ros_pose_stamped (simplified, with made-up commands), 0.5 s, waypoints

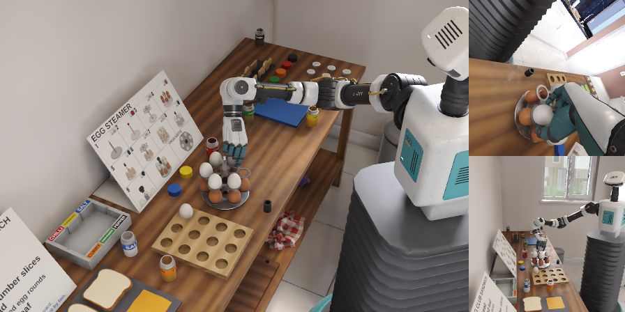R 426 -428 118, 21 1 -98, -6 100 0, 32, tips 15 14 124, 15 79 125, 7 43 74, -10 40 65, -22 40 58. Base. Camera 684 818 1268, -15 -73 -67, -98 21 -1
pose: {position: {x: 0.4264, y: -0.4282, z: 0.1183}, orientation: {x: -0.030, y: 0.994, z: 0.003, w: 0.105}}
gripper: {position: 0.0320}
thumb: {thumb_x: 0.0154, thumb_y: 0.0141, thumb_z: 0.1244}
index: {index_x: 0.0151, index_y: 0.0790, index_z: 0.1254}
middle: {middle_x: 0.0065, middle_y: 0.0432, middle_z: 0.0739}
ring: {ring_x: -0.0098, ring_y: 0.0403, ring_z: 0.0648}
little: {little_x: -0.0217, little_y: 0.0397, little_z: 0.0578}
base: {forward: 0.0000, left: 0.0000, turn_left: 0.000}

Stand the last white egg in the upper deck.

pose: {position: {x: 0.4404, y: -0.4184, z: 0.1941}, orientation: {x: 0.032, y: 0.994, z: -0.003, w: 0.104}}
gripper: {position: 0.0318}
thumb: {thumb_x: 0.0155, thumb_y: 0.0138, thumb_z: 0.1245}
index: {index_x: 0.0152, index_y: 0.0788, index_z: 0.1254}
middle: {middle_x: 0.0065, middle_y: 0.0434, middle_z: 0.0733}
ring: {ring_x: -0.0098, ring_y: 0.0403, ring_z: 0.0657}
little: {little_x: -0.0209, little_y: 0.0387, little_z: 0.0599}
base: {forward: 0.0000, left: -0.0001, turn_left: 0.000}
